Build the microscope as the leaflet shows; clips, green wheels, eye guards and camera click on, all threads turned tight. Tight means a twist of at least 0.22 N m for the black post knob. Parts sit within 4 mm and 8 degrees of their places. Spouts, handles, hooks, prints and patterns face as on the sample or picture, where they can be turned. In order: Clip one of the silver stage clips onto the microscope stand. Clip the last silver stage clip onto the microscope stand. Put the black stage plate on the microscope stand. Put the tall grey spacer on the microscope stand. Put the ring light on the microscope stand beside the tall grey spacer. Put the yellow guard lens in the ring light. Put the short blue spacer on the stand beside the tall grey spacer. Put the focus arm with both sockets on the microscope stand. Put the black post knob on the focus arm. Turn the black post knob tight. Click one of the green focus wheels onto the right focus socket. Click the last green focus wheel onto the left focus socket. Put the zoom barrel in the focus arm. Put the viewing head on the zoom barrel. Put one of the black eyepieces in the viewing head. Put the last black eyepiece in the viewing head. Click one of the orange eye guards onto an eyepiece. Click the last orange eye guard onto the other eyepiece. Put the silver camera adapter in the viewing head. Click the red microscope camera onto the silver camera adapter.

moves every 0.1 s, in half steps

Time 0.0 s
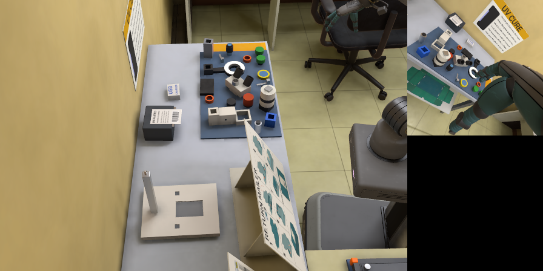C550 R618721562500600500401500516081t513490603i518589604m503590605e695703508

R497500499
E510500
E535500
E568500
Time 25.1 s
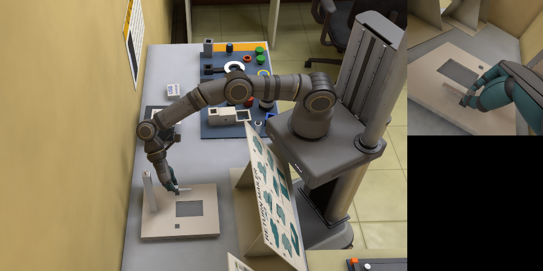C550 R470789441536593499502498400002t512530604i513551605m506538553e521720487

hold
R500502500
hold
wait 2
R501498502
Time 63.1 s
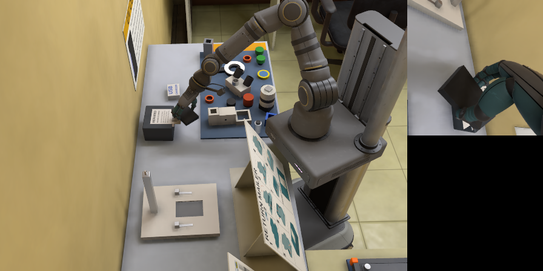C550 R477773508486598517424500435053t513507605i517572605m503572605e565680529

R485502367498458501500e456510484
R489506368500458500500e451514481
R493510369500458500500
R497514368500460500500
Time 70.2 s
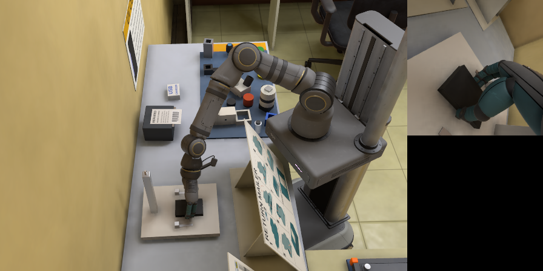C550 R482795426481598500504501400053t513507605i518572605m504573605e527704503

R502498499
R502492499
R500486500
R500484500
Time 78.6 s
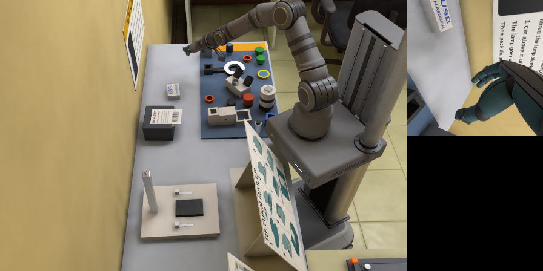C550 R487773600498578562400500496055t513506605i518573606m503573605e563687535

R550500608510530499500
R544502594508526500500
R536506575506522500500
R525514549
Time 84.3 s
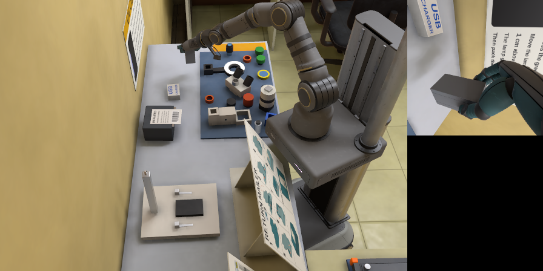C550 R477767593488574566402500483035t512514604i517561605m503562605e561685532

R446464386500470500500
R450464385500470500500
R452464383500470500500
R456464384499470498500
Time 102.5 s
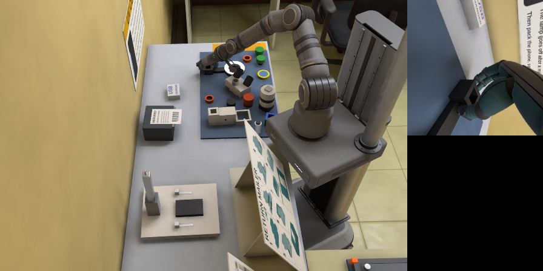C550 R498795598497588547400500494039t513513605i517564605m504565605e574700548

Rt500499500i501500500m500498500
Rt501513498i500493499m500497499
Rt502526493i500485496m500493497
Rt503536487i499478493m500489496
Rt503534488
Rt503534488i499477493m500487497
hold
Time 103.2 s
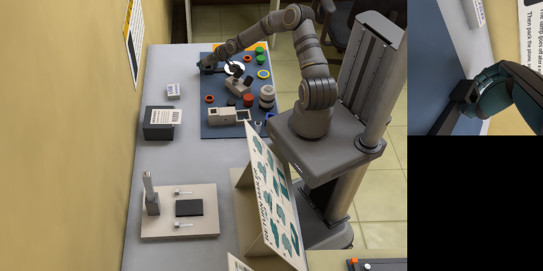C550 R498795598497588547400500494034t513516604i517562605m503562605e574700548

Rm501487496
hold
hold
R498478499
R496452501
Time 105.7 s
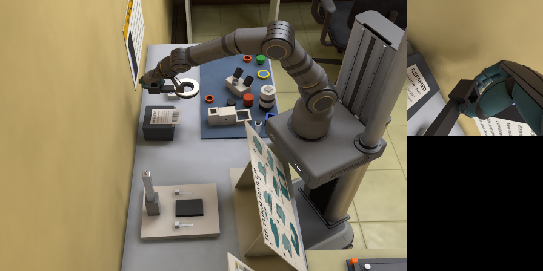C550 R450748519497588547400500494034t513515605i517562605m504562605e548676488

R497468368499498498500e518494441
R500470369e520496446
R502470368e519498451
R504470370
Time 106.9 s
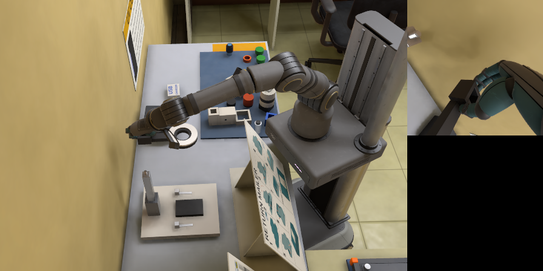C550 R450732448497588547400500493034t512515604i516562605m503562605e551682462

R506474376
R511482380
R510494399498500501500
R508508419
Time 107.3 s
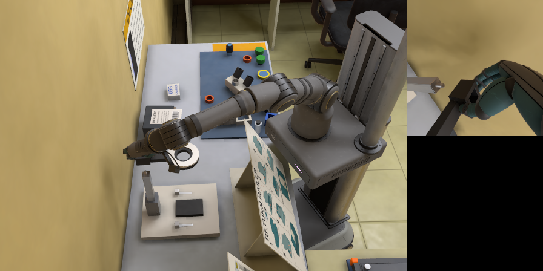C550 R452730429497588547400500493034t512515604i516562605m503562605e546693453

R505520451
R502524477
R499516496
R499508502
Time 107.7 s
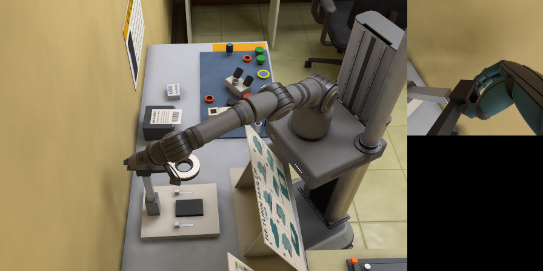C550 R452734423497589546400500493034t512515604i516562605m503562605e544699451

hold
hold
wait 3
R501498504
R502498506
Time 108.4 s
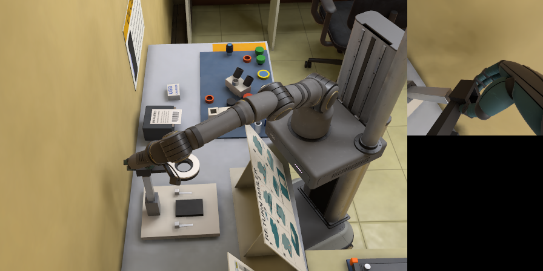C550 R452734423497589546400500493034t512515604i516562605m503562605e544699451

hold
hold
R501498502
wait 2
R501502502498500501500
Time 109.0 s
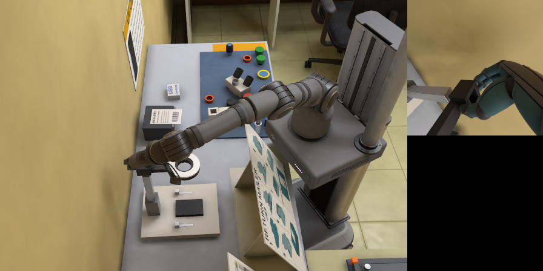C550 R453734423497589546400500493034t512515604i516562605m503562605e544698451

R503506503497500503500
R504508505495500504500
R504508507495500506500
R504510505495500506500
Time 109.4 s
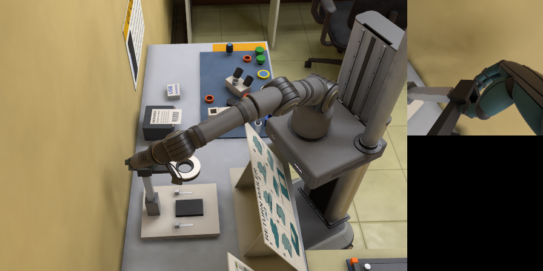C550 R453736424494590544400496493034t512515604i516562605m503562605e547695451

R504510505495502506500
R504510505495502504500
R504510507495502504500
R504510505
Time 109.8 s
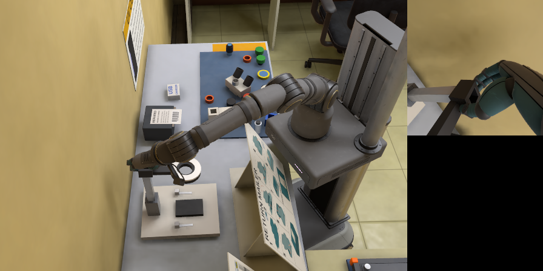C550 R454738424491591541400493494034t512515604i516562605m503562605e550692451

R502510501
R498506499
R493504496
R492500494503500497500
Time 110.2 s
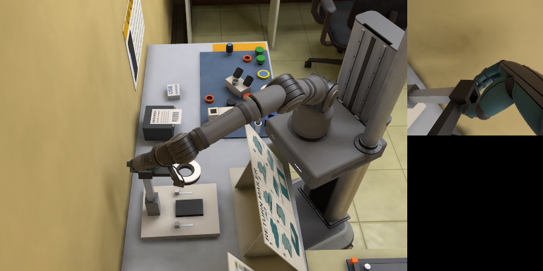C550 R453739424491591541400493495034t512515604i516561605m503562605e550692451

R494502493508500491500
R494502495511500488500
R495504497513500488500
R496506501510498491500t503535488m501487496
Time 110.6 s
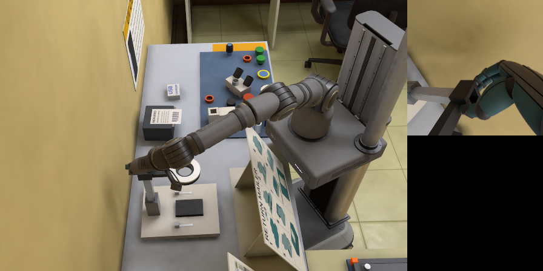C550 R453739423496589546400498494034t511515604i516561605m503562605e545698450

R499510502
R501510504501500498500
R501512504
R501508504
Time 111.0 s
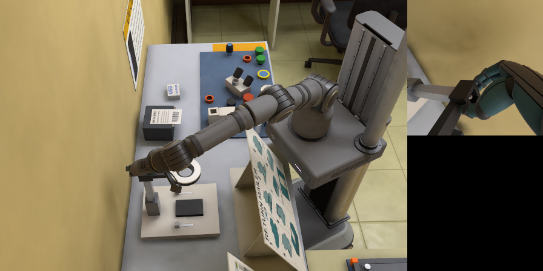C550 R453742423498588548400501494034t512515605i517561605m503562605e544700449

hold
hold
hold
R499516502
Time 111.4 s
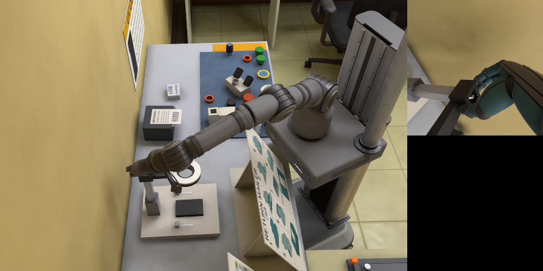C550 R453742423498588548400501494034t512515605i517561605m503562605e545699449

R499534502t503535487
R501552502
R501558502502500499500
R501562502
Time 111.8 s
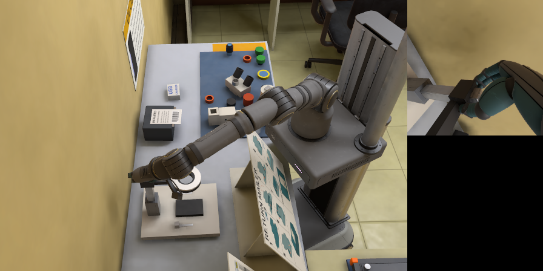C550 R453751423498587549400501494034t512515605i517561605m503562605e545701448

R501564502
R501562502
R499560502
R498554501
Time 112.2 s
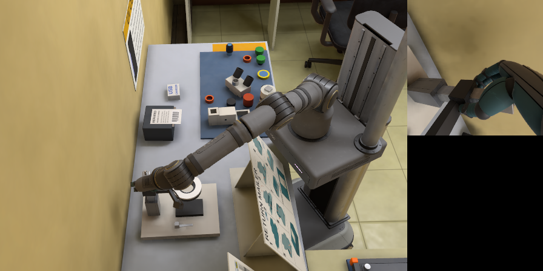C550 R453763423498587549400501494034t513515605i517561605m503562605e545704446

R501546502
R501538502
R499530502
R498522501
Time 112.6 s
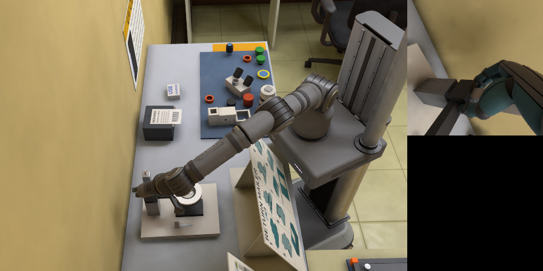C550 R453770423498587549400501494034t513515605i517561605m503562605e544707445

R500514500
R501510502
R499508502502500499500
hold
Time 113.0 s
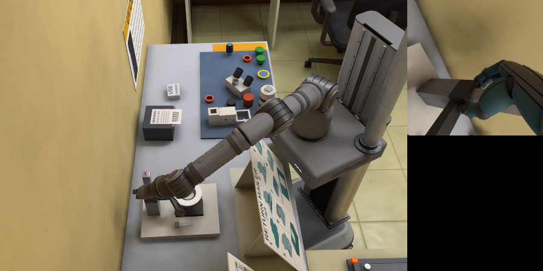C550 R453772423498587549400500494034t512515605i516561605m503562605e544708445

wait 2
Rt501519496i501488498m500494498
R501502502t501500500i500499500m500499500
Rt500499500i500501500m500501500
Rt500499500i499502500m500502500
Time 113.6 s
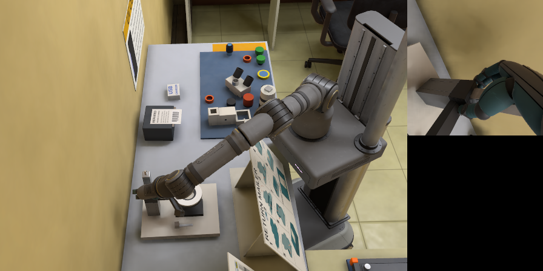C550 R453772423498587550400501494037t513513605i517562605m503562605e544709445

Rt500499500i500502500m500502500
Rt500498500i500502500m500503500
Rt500492500i500509500m500508500
Ri501508500m500507500
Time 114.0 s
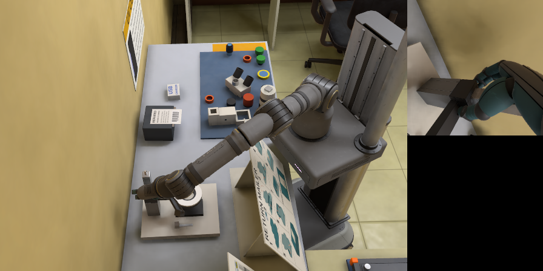C550 R453772423498587550400501494047t512509605i517568606m503568606e544709445

Rt501493500i501505500m500504500
Rt501496499i501500500
Rt501499499
hold
Rt500503500
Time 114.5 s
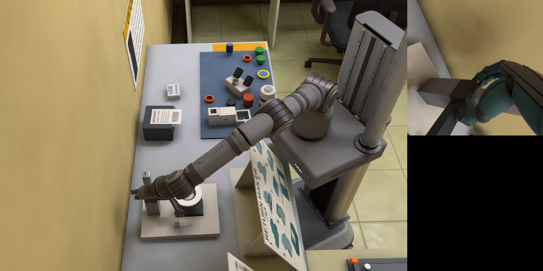C550 R453772423498587550400501494053t513506604i518571606m503571606e544709445

hold
Rt500503501
hold
R498494494
R501488481
R500480473
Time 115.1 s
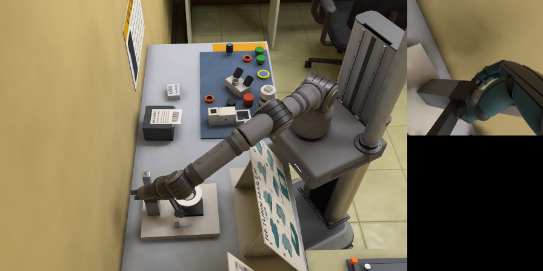C550 R453771422498587550400501494050t513508605i518570606m503571606e543710445

R502474472
R500468485
R499458504
R498440528499500498500t500494500i500506500m500506500
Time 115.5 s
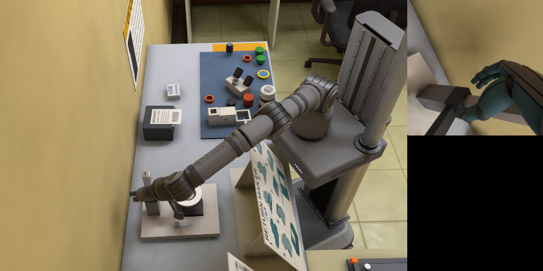C550 R453766419498587550400501494050t513508605i518570606m503571606e543710445

R497418547499502496500t500492500i500509500m500509500
R494406564498502492500
R493402577499504488500
R496418595497506482500
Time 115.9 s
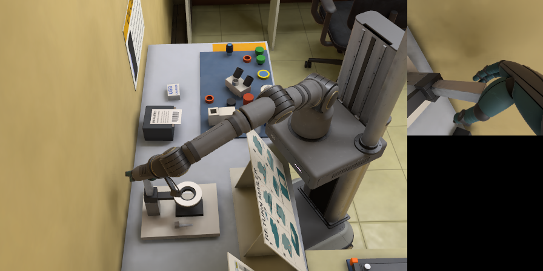C550 R452750429502587549400505495066t512501605i518579606m503579606e544699450

R504444609495508476500
R510480622491508469500t500499500
R513512625488508466500
R508532629486510467500
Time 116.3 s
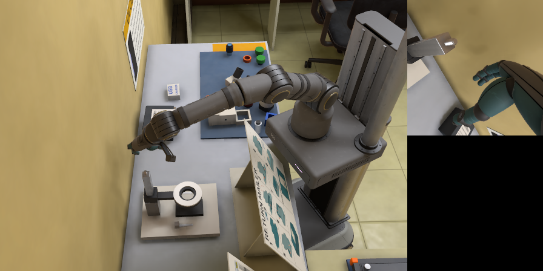C550 R454745449519588544402522499067t512499605i518579606m503579606e543690461

R499540627483510471500
R492538629480508474500
R490536630479508479500
R493532633479508483500
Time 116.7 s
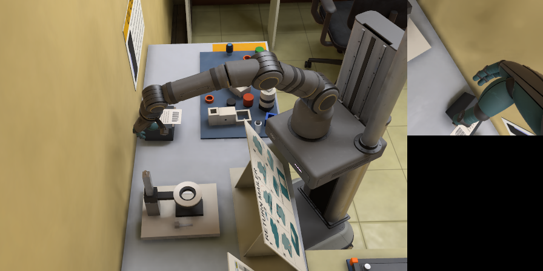C550 R454751469534587534407536501068t512499605i518579606m503579606e538689472

R496530632477508486500
R505528632476508490500
R511526632475508493500
R521524631476510496500
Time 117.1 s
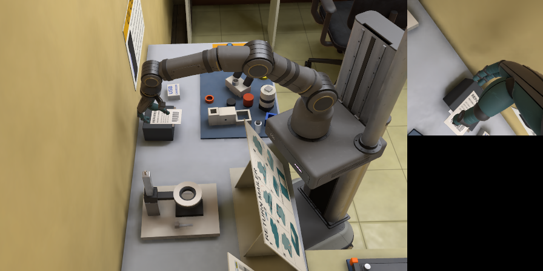C550 R455757495544588518410545499068t512499605i518579606m503579606e534689486

R529522631475510499500
R539522628476510503500
R547520626477512507500
R554516622480512510500
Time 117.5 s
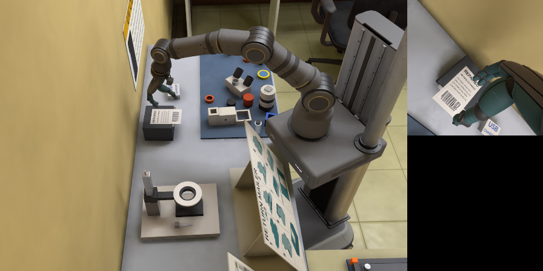C550 R461761518543590501410543498068t512499605i518579606m503579606e537687499

R560516620482514511500
R565514617484514515500
R571514615486516517500
R576512611489516518500
